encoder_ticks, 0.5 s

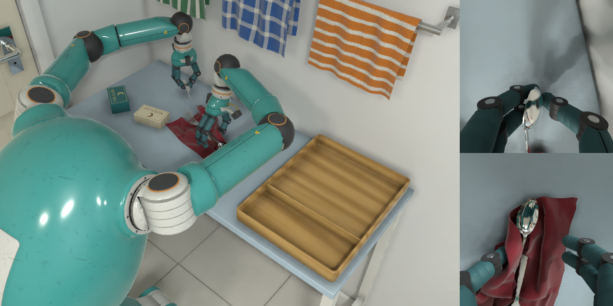R joints 118 36 -73 79 -75 96 70, 491 10 28, -28 2 -96, -96 -1 28, 65, tips 0 -42 145, 12 40 147, -12 40 147. L joints 107 62 -63 71 -93 94 10, 640 268 29, 0 0 -100, 92 -40 1, 0, tips 0 13 145, 12 -5 146, -12 1 145. Torso joints 308. Base. Camera -294 -730 966, 56 47 -68, 65 -76 1
3386,2457,1223,2952,1190,3146,2842,65,0,-42,145,12,40,147,-12,40,147,3265,2748,1335,2853,991,3122,2159,0,0,13,145,12,-5,146,-12,1,145,308,0,0,2048

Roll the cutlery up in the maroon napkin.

3374,2450,1215,2936,1197,3153,2837,70,0,-47,147,12,41,147,-12,41,147,3267,2746,1333,2845,987,3123,2154,0,0,-2,138,12,7,141,-12,10,141,307,0,0,2048
